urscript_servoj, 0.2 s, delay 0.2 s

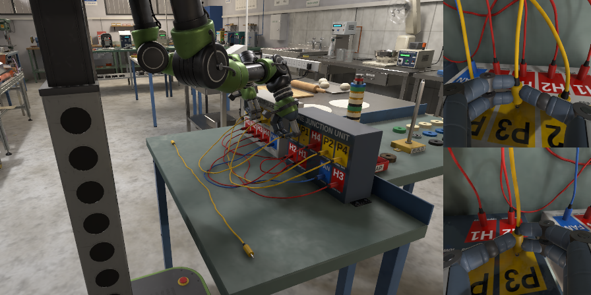R joints -30 9 79 -33 -93 -63, 507 -36 922, 16 16 -97, -12 98 14, 4, tips 0 -10 126, 12 11 130, -12 11 131. L joints -8 1 89 -33 -83 -83, 508 202 922, 16 -16 -97, 12 98 -14, 5, tips 0 11 127, 12 -11 130, -12 -11 131. Torso joints 819. Base. Camera -60 -850 1280, 35 86 -37, 92 -38 -1
servoj([-0.5236, 0.1596, 1.3825, -0.5766, -1.6257, -1.0962]) # right
rq_move(247) # right
set_thumb([0.000, -0.010, 0.126]) # right
set_index([0.012, 0.011, 0.130]) # right
set_middle([-0.012, 0.011, 0.131]) # right
servoj([-0.1391, 0.0128, 1.5608, -0.5679, -1.4442, -1.4402]) # left
rq_move(246) # left
set_thumb([0.000, 0.011, 0.127]) # left
set_index([0.012, -0.011, 0.130]) # left
set_middle([-0.012, -0.011, 0.131]) # left
set_torso([0.819])
set_base([0.000, 0.000, 0.0000])

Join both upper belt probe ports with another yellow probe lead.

servoj([-0.5048, 0.2024, 1.3242, -0.5774, -1.6042, -1.1042]) # right
rq_move(255) # right
set_thumb([0.000, 0.004, 0.117]) # right
set_index([0.012, -0.003, 0.122]) # right
set_middle([-0.012, -0.004, 0.122]) # right
servoj([-0.1347, 0.0615, 1.5016, -0.5678, -1.4345, -1.4391]) # left
rq_move(255) # left
set_thumb([0.000, -0.003, 0.116]) # left
set_index([0.012, 0.003, 0.122]) # left
set_middle([-0.012, 0.004, 0.122]) # left
set_base([0.000, 0.000, 0.0001])
